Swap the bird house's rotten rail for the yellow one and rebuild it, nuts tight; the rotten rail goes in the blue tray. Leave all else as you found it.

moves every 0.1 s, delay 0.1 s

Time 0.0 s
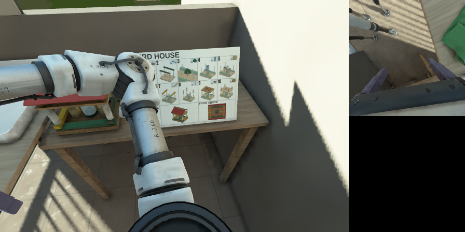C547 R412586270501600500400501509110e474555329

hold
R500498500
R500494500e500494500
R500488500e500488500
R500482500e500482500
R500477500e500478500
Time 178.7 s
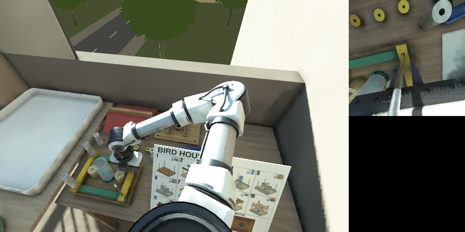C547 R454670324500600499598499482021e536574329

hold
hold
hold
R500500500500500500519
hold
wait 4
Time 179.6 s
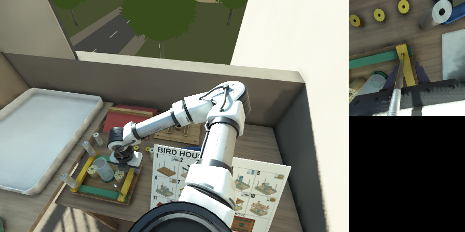C547 R454670324500600499598499482040e536574329

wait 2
R500489501501500500500
R500476501
R500460500
R500450499
R501443499
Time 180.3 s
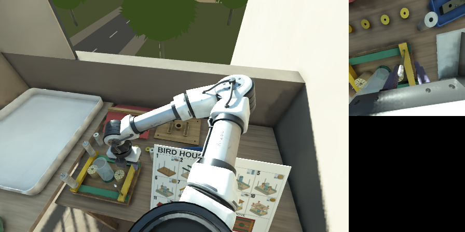C547 R454656324500600500598500482040e539565327

R501443499500500500504
R505451503
R510462509
R521480520
R531496529
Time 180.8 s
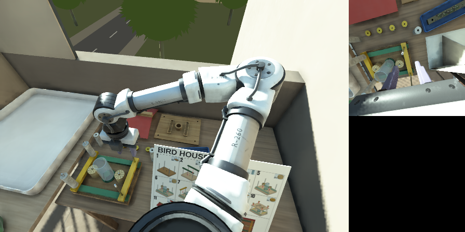C547 R458634328500600501598500482044e546553320

R537513534
R536525533
R528536526
R519542518
R510538510
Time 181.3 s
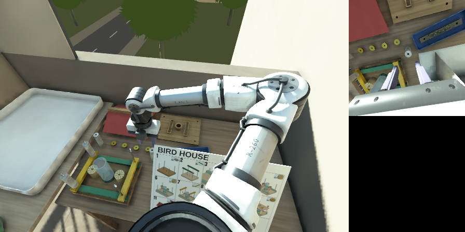C547 R474648342500600500598500481044e556562315

R504528504
R501514501
R500505500500501500500
hold
hold
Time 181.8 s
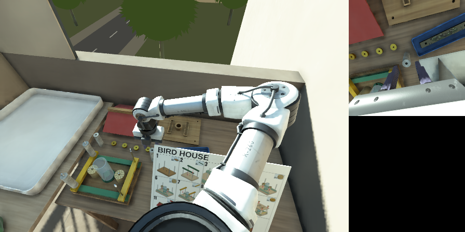C547 R475655343500600500598500481044e556566316

hold
R499509500
R499519501
R499526501
R500526501
R500522500
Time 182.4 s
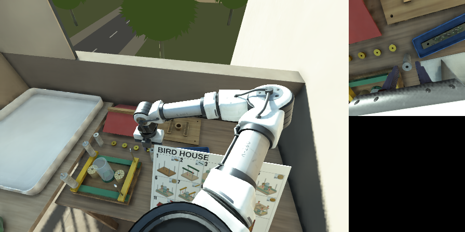C547 R475663343500600500598500481044e555571318

R500516500
R500509500
R500503500
hold
R500499500500499500474
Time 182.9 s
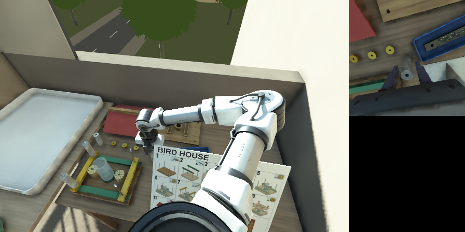C547 R475669343500600500598500481044e554573319

R500500500
hold
hold
hold
hold
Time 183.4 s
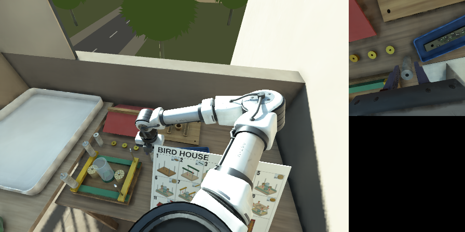C547 R475669343500600500598500482024e554573319

hold
hold
R500500500500500500494
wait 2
R500489500
R500476500
R500461500
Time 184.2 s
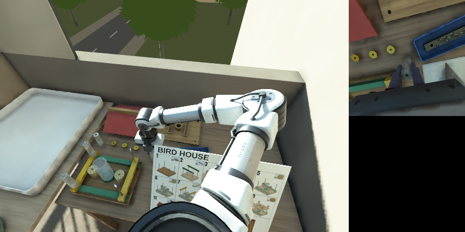C547 R475664343500600500598500482023e555571318

R500453499
R499447499
R497446497
R491447494
R483451490e492478499
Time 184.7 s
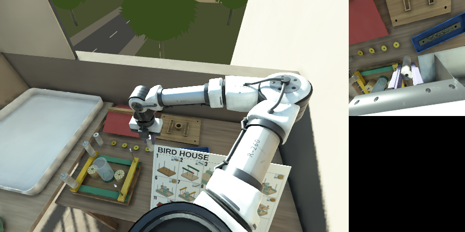C547 R473638342500600500598500481023e556556314

R473457485
R467465482
R467477482e479501515
R472488485e482511516
R482502491e489512512
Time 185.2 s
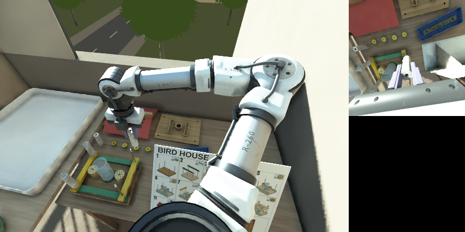C547 R458622334500600500598500481023e547552319

R491510496e493507507
R497510498
hold
hold
hold
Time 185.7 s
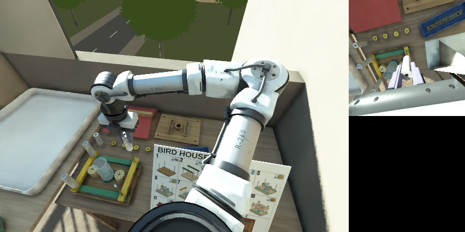C547 R456625333500600500598500481023e545554321

hold
R499501501
R499503501
R499503501
R500503501
R500503500
R500503500
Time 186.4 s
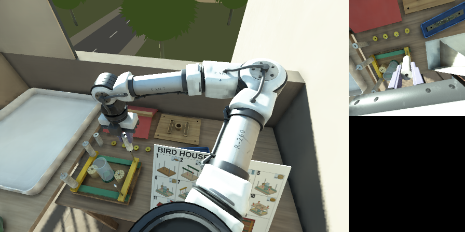C547 R456627333500600500598500481023e544555321

R500503500
R500503500
R500504500
R500503500
R500502500
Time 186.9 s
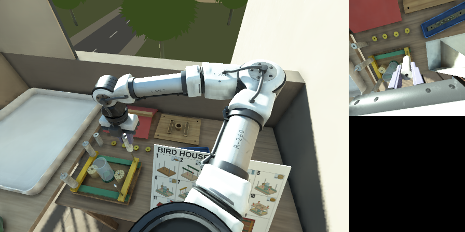C547 R456629333500600500598500481023e544556321

hold
hold
hold
R500510500
R500521500
R500529500
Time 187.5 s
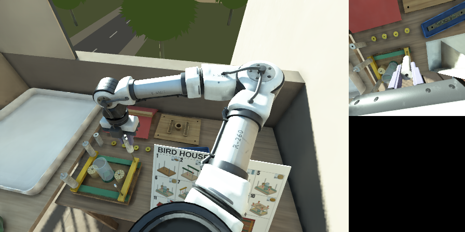C547 R456633333500600500598500481023e544558322

R500531501
R500532501
R500532501
R499530501
R499526501
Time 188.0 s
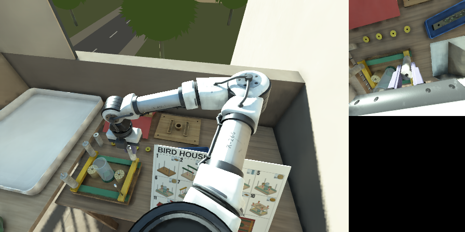C547 R456649333500600500598500482023e542565325

R499519501
R500512501
hold
R499502501
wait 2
R500500500
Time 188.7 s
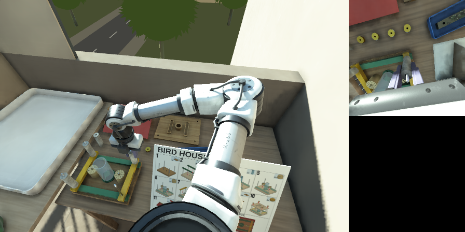C547 R456654333500600500598500482023e542568326

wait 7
R500500500500500500521
hold
hold
hold
hold
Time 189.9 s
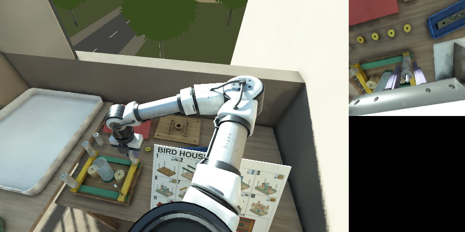C547 R456654333500600500598500482044e542568326

hold
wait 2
R500490500
R500478501
R500463501
R499454500
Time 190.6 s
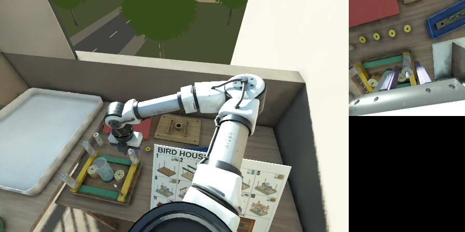C547 R456648333500600500598500482044e543564324

R496449502
R491451505
R482464511
R472481517
R463500523
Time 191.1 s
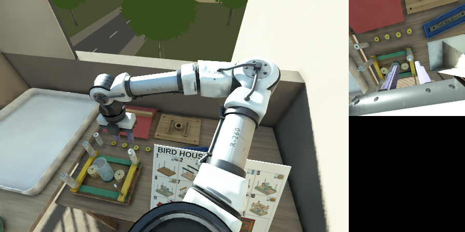C547 R450626337500600500598500481044e537554325

R459514526
R458523526500500501500
R458526526
R459527526
R458527526
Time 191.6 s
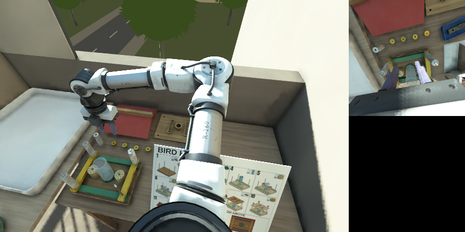C547 R430635350500600499598500481044e516562334

R458528526500501500500
R459527526
R462527525
R467526522
R478525514
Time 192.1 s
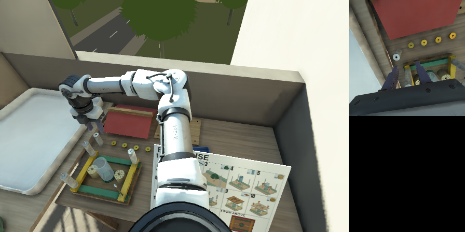C547 R410648363501600499598499481044e492573336

R490521507
R498513503
R499505501
hold
hold
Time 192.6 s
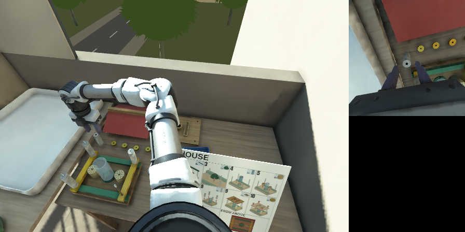C547 R405655366500600500598500481044e489577336

hold
R500509500
R500519500
R499527499
R499527500
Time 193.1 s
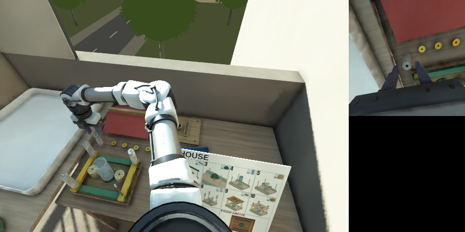C547 R405661365500600500598500481044e488580336

R500523499
R500516500
R500509500
hold
hold
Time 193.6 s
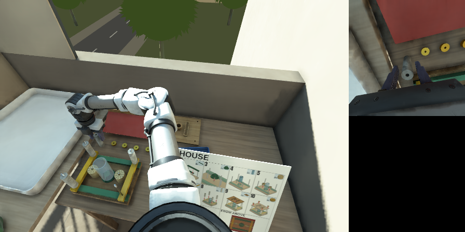C547 R405669365500600500598500481044e487584336

R500499500500500500474
hold
R500500500
hold
hold
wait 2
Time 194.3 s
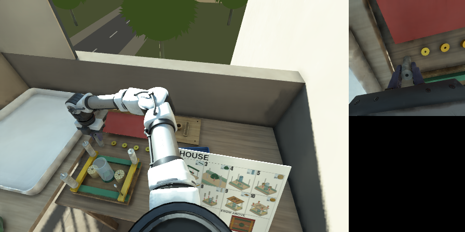C547 R405669365500600500598500481024e487584336

R500500500500500500492
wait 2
R500488500
R500474500
R500457500
R501448499
R502443497
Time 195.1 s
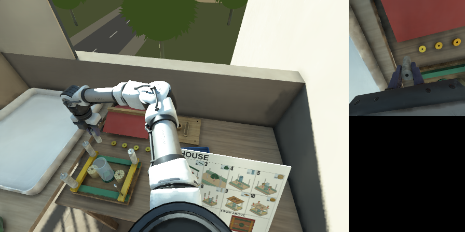C547 R405653365500600500598500481024e489576336

R505443493e511473499
R511448483
R519455473500499500500
R525468463
R530479457
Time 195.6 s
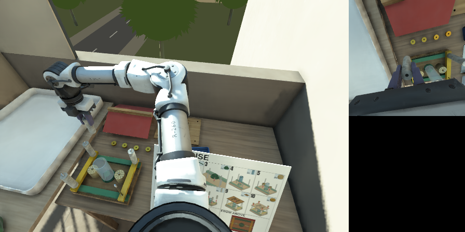C547 R412629355500600501598501482024e501561335

R532489453
R533494451
R533496450
R533496451
R533495451
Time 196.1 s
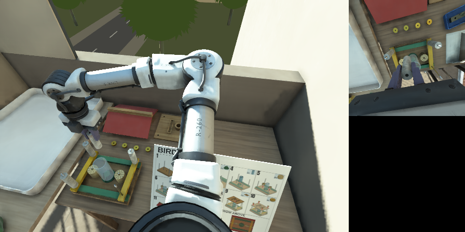C547 R429625330500600500598501481024e519554331

R533495451
R533496450
R532496451e526494489
R529497456e522501492
R524500464e517515498
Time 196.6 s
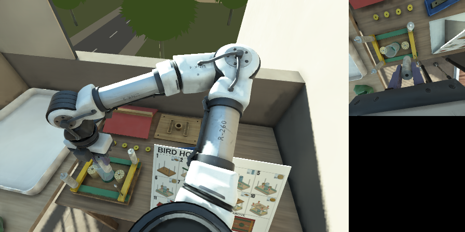C547 R445622306500600500598500481024e533550325

R515508477e510518502
R508514488e504515503
R503511495e499505501
R500505498500500500500e499502501
Re499501501
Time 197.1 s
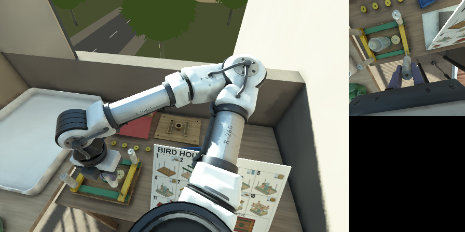C547 R449626299500600499598500481024e535555326

R500500500
hold
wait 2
R499500499
R499501499
R500502500
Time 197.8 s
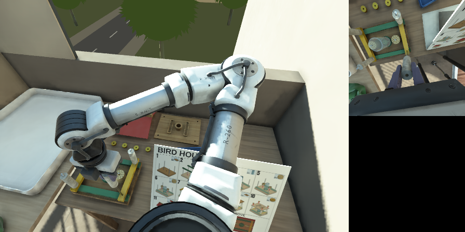C547 R449626299500600499598500481024e535555326

R500503500
R500503500
R500504500
R500503500
R500503500
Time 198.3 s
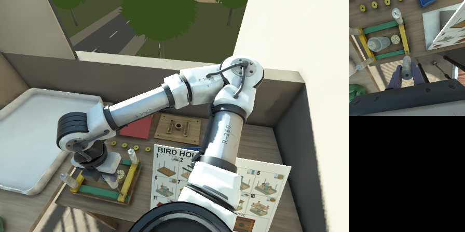C547 R449628299500600499598500481024e535556326

R500503500
hold
hold
hold
R500510500
R500521500
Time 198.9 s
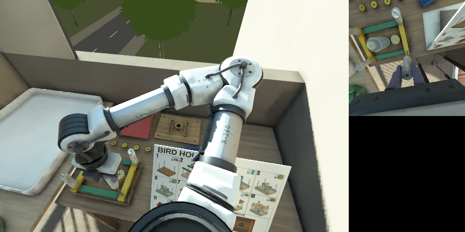C547 R449629299500600499598500481024e535556327

R500529500
R500531501
R500533501
R499532501
R499529500
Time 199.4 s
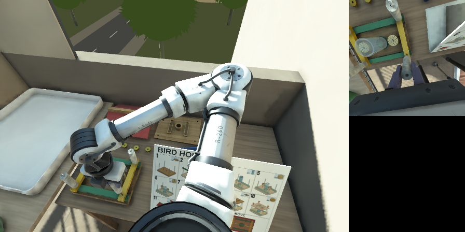C547 R449644299500600499598500481024e532564330

R500525500
R500519500
R500512501
hold
hold
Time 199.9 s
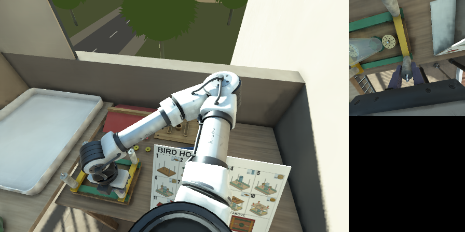C547 R449654299500600499598500482024e530568331

R500500500500500500500
hold
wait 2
R500500500500500500520
hold
hold
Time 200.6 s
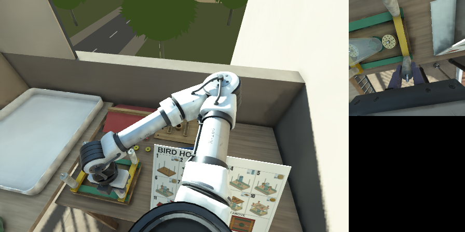C547 R449654299500600499598500482024e530568331

hold
hold
hold
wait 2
R500489500501501500500
R500475501
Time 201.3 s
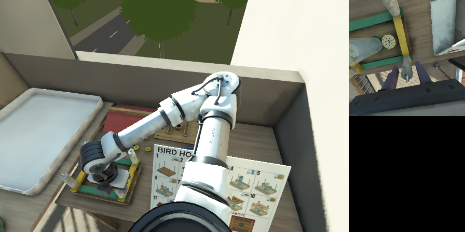C547 R449654299500600499598500482044e530567331

R500459501501500500500
R501451502501498500514
R507451509500495500500
R513459519500490499500
R521477533500484499500
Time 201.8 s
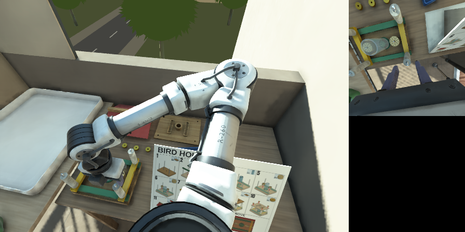C547 R451632302500600501599500485051e538556325

R526495543500479499500
R530510549499477500500
R530516549500476500500
R530518549500476499500
R530518548501476499500
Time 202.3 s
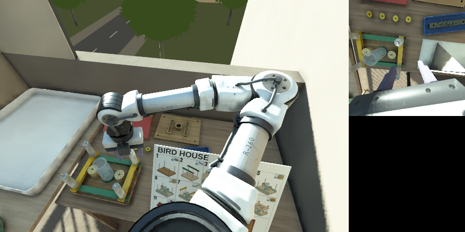C547 R464633324500600500597500523058e555563316

R530519549501477500500
R530519549501477500500
R530519549500476499500e510516494
R529518548500476499500e506516497
R529518548500476500500
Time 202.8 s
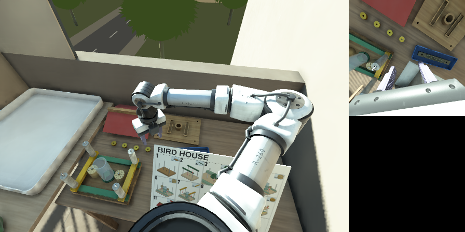C547 R480642349500600500579500561058e562571312

R529518548501476500500
R529519548501476500500
R529518549501476500500
R529518549501476500500
R528519548501477500500
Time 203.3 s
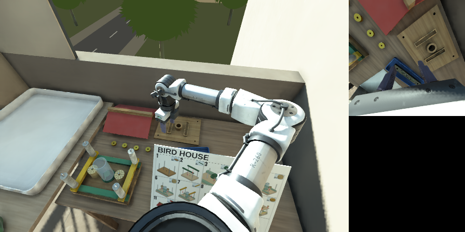C547 R495652373500600500547500588058e561578314

R525523543501479500500
R521528535501483500500
R513528522501489500500
R505524510
R500514503
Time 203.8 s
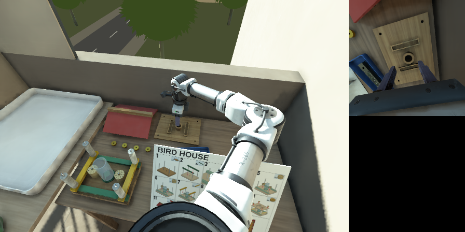C547 R506665390500600500520500598058e556586317

hold
hold
hold
hold
R499500500e498493502
R498500500500499500500e495477505
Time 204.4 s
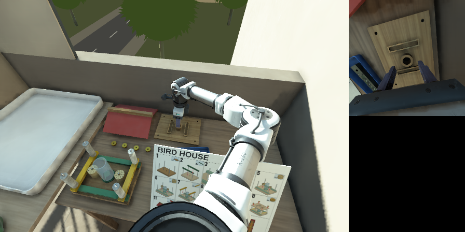C547 R506667391500600501520500598058e555586318

Re489465508
Re488463508
R499500500e482455510
Re478456510
Re479468508
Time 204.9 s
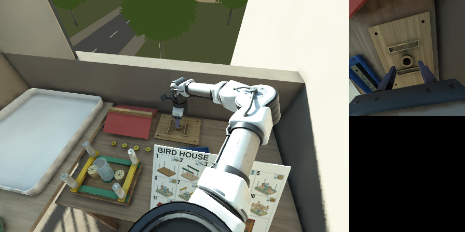C547 R506667391500600501519499598058e549568322

R499500500e478470507
Re478474506
hold
Re493494502
hold
